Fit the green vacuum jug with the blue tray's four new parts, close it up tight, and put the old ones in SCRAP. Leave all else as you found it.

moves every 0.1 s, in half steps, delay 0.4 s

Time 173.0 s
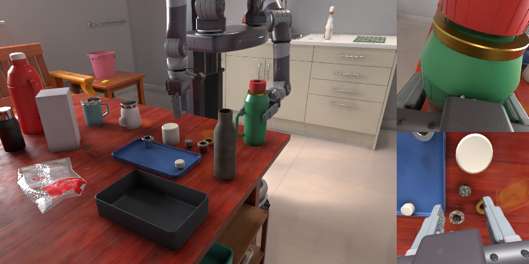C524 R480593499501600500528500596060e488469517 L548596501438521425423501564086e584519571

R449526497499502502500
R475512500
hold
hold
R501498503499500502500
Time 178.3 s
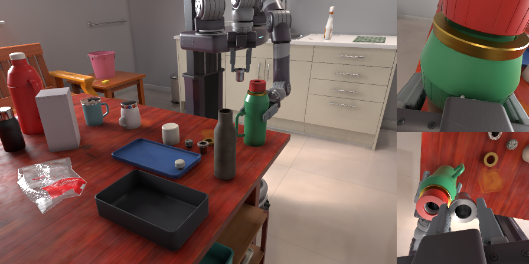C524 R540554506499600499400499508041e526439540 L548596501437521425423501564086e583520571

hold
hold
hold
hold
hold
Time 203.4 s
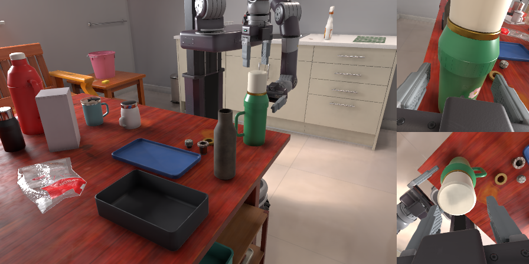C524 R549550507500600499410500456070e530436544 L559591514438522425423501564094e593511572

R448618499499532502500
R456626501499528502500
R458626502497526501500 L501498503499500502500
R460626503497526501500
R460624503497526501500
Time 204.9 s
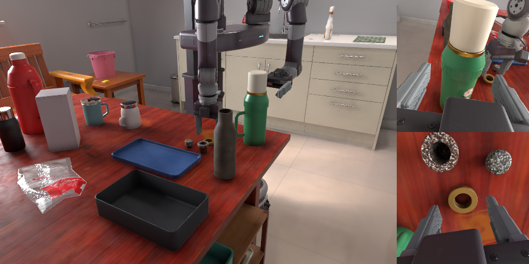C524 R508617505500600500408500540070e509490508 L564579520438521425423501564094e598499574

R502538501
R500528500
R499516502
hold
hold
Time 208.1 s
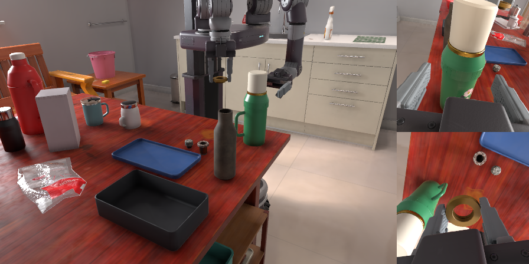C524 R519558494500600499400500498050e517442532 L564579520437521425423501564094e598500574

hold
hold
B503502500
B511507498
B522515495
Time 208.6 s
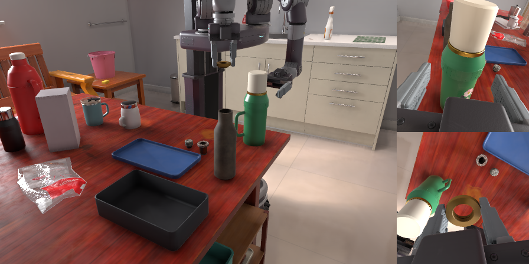C524 R522547492500600499401500490050e517437538 L564579520437521425423501564094e598500574

B534522492
R512498500501500503500 B543528491
B549532490
B551534489
B551534488
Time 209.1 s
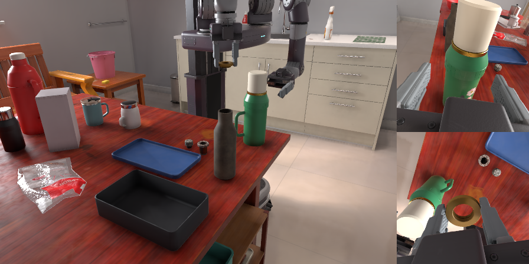C524 R525547491501600499400501490050e522437537 L567579520437521425424501565094e604500573

B547531489
B540526491
B530520494
B520513496
hold
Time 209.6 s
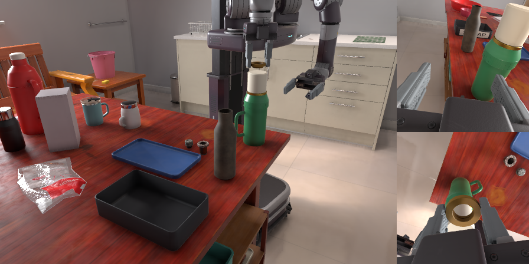C524 R554547486500600500400500495050e554437532 L597579513434521428426501568094e637500564

B504501497
B507500493
B514500487
B520501482
B526501478
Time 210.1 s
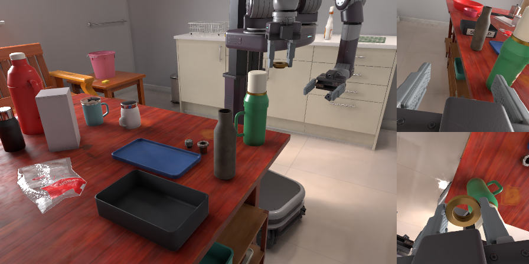C524 R566547484499600500400499496050e563437530 L610579509432521429428501569094e647499561

B531501473
B536500468
B540501464
B545500460
B549500456
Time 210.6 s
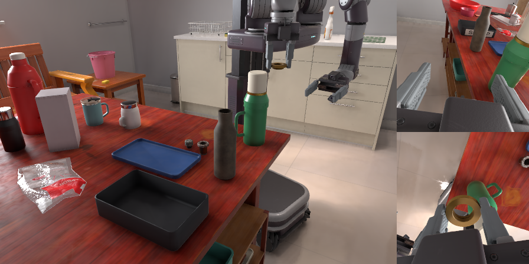C524 R564547479500600499400500501050e565437525 L609579503429521433431501573094e650500552

B554500452
B557500449
B560500446
B563500443
B565500442
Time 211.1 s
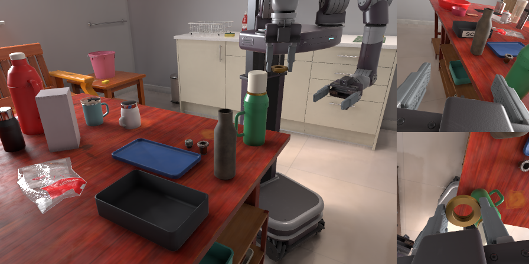C524 R561547467500600499401500515050e569437512 L609579484420521443442501581094e656500528

B568499440
B570499438
B571499437
B571499436
B572499436
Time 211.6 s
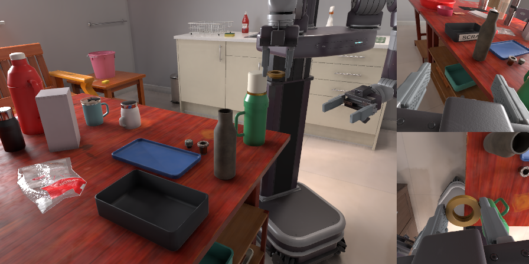C524 R553547449500600500407500537050e570437489 L604579455410521462462501592094e659500482

B571499436
B571499437
B570499437
B568499439
B566499441
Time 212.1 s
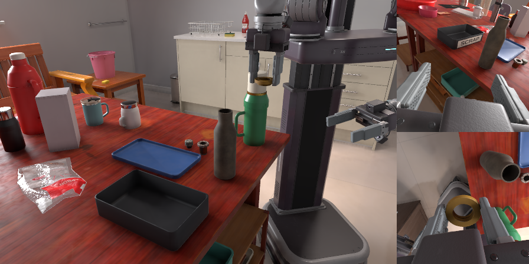C524 R541547432500600500418500558050e567437467 L591579426403521484484501599094e652500440

B564500443
B561500446
B558500448
B554500452
B550500455
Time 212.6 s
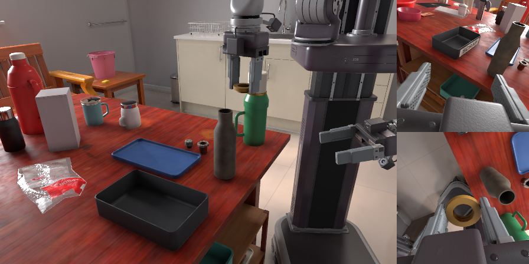C524 R527547420500600500432500573050e560437451 L575579403402521505505501600094e639499409

B546500459
B541500463
B536501468
B531501472
L504496502500500500500 B526501476
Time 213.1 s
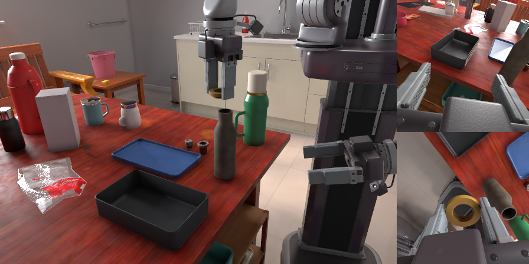C524 R512548411500600500447500585050e551437436 L556579386405521523523501597094e620499380

L504498502 B521500482
B515500487
B509500492
hold
hold
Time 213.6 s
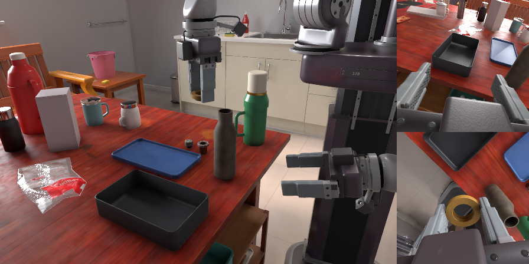C524 R502548408500600500457500590050e544437428 L543579378408521534535501594094e606499364

hold
hold
hold
R496520495500502500500
R492544493500506500500
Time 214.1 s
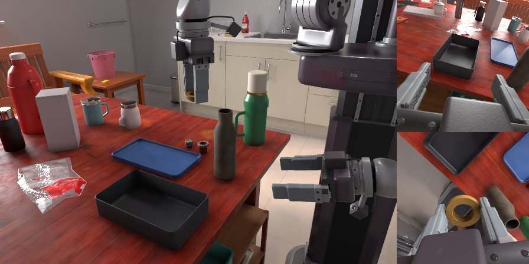C524 R500547407500600500459500591050e542437426 L540579376409521536537501593094e602499360

R482570490500510500500
R477588487499512502500
R473604483499514502500
R472612480499516502500
R472616480499516502500
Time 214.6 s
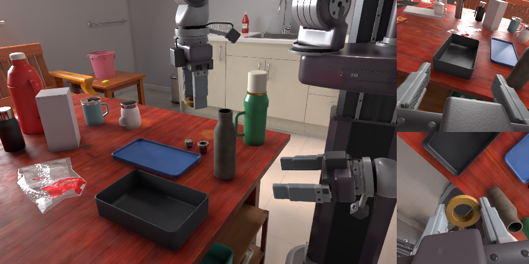C524 R499552407500600500461500592050e538440424 L540579376409521536537501593094e602499360

R471616482498516504500
R471616482498516504500
R471616482499516502500
R471616482499516502500
R473610483498516504500
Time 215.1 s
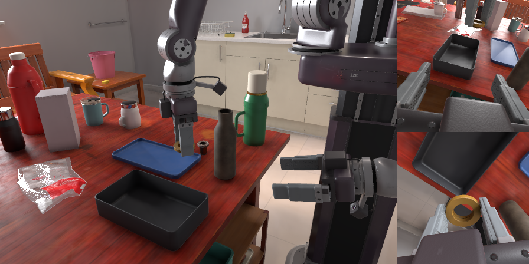C524 R491580402501600501473500596050e521461415 L540579376409521536537501593094e602499360

R482594488498512504500
R492576493
R497552496
R500534500
R500514500
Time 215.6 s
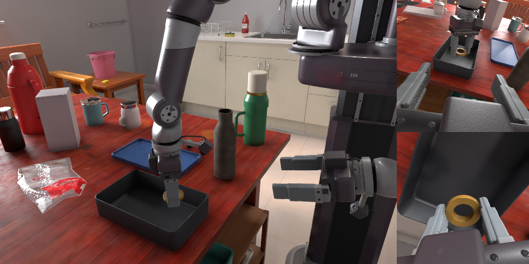C524 R483611397501600500488500599050e510491410 L540579376409521536537501593094e602499360

R500502500499500502519
hold
hold
hold
hold
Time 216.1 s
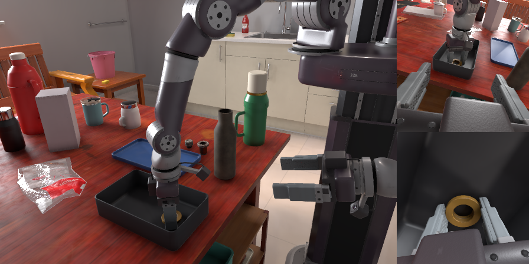C524 R482625396500600500490500600050e509504409 L540579376409521536537501593094e602499360

hold
R502476501
R502452501
R503436504
R506432510501502498492
R509436530501508498500
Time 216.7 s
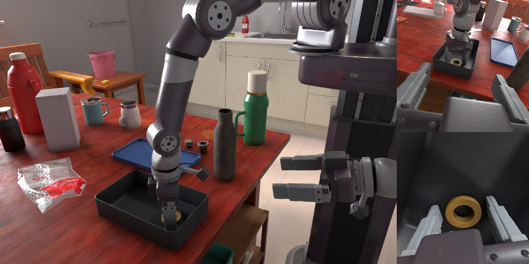C524 R482625396500600500490500599069e509504409 L540579376409521536537501593094e602499360

R512444552500516500500
R519450581500524500500
R525454605501530498500
R529456617501534498500
R530456619503536499500
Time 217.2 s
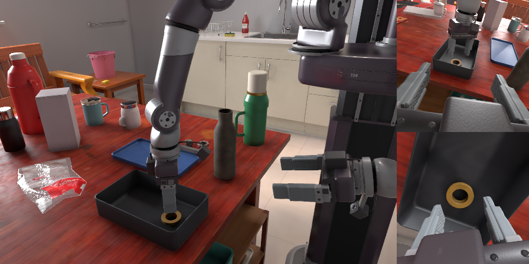C524 R483609400500600500494500600061e510487414 L540579376409521536537501593094e602499360

R529458617503534499500
R529462618501534498500
R529468621501538498500
R530478624503540499500
R531488627503544499500
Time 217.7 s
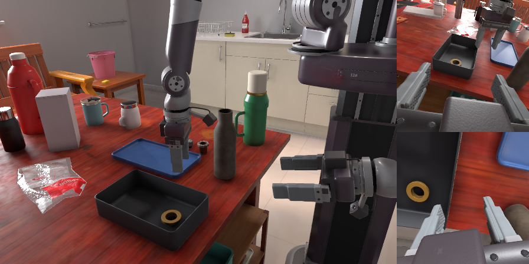C524 R488598425500600499520501598061e511475429 L540579376409521536537501593094e602499360

R530498624500544500500
R529520618502542501500
R527544608503538499500
R523566588503530499500
R514574565503522499500
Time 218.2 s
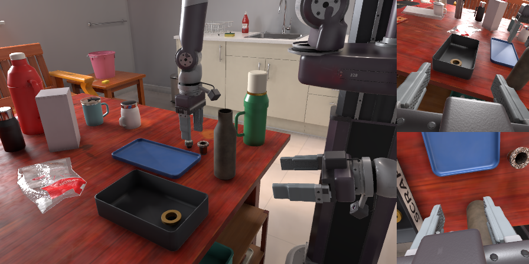C524 R496592457500600499552500585061e515467453 L540579376409521536537501593094e603500360

R511562542502516501500
R508542527502510501500
R506522515
hold
hold
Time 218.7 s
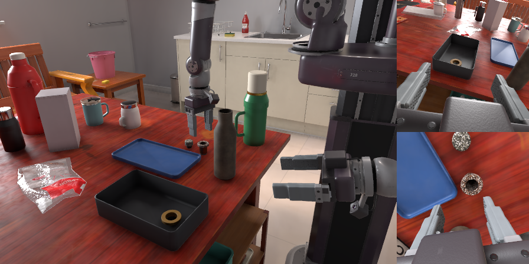C524 R502606483500600499576500564061e517482475 L540579377409521536537501593094e603499360

hold
R503514504
R502530508
R503534506
R501528503
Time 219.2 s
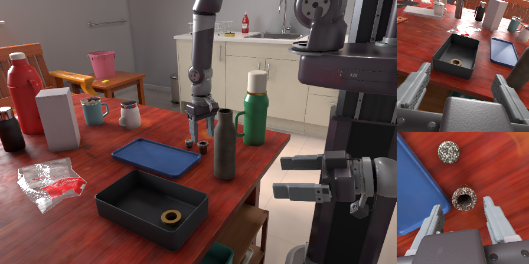C524 R502610486500600500578500562061e517485477 L540579376409521536537501593094e603499360

R502514501
R503502499
hold
R503498499500500500477
hold
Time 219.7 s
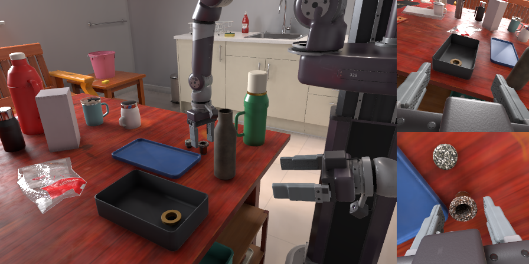C524 R502617487500600500578500562061e516492478 L540579377409521536537501593094e603499360

R500500500
R500500500500500500495
hold
hold
R500476500
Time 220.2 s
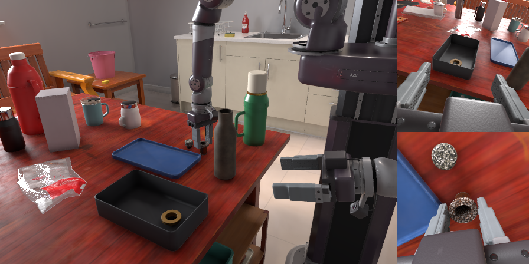C524 R503617487500600500578500562041e516492478 L540579376409521536537501593094e603500360

R497450496
R490432481500494500500
R478426461500486500500
R459428437498478499500
R442438415498474499500
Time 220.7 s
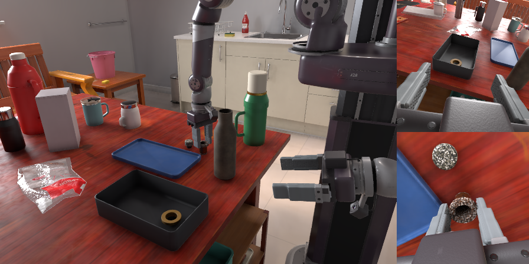C524 R502616487500600500578500562041e516491478 L540579377409521536537501593094e603500360

R432464399498470499500
R427488392497470501500
R425502388499472502500
R425504388499474502500
R426502389497476501500
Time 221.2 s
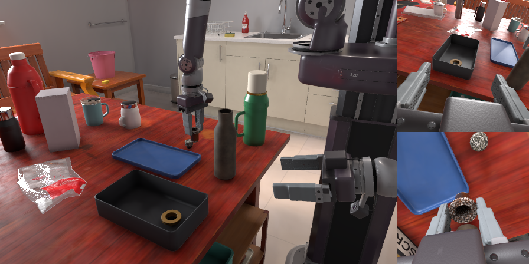C524 R493598475500600501569499573041e515475466 L540579376409521536537501593094e603500360

R426502389497476501500
R425504388497476501500
R425508391499478502500
R430528395499480502500
R437550406499484502500
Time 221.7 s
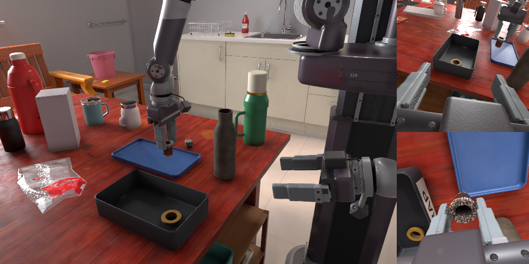C524 R473597446500600501549499587041e506478444 L540579376409521536537501593094e602499360

R455566432497488501500
R476568460
R492558482498498504500
R498540495
R502518501
